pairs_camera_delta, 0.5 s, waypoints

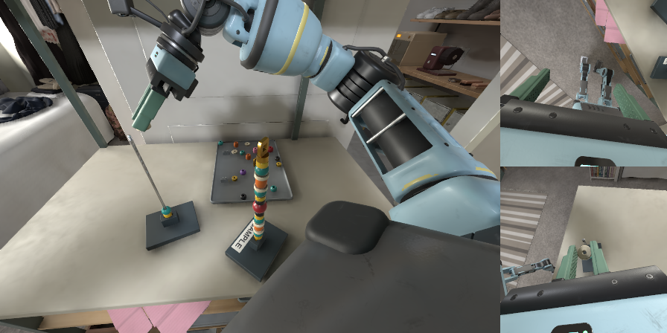R -192 -84 318, -61 76 24, -46 -58 68, 24. L -266 173 65, 0 76 65, 73 -44 52, 110. Base. Head -43 40. Camera 461, 0 -76 -65

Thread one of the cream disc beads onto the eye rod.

R: position x=-24 y=+12 z=-5 grip=-5 | L: position x=+0 y=+0 z=+0 | base forward=+0 left=+0 turn_left=+0.0 | head pan=+0.1 tilt=+0.0
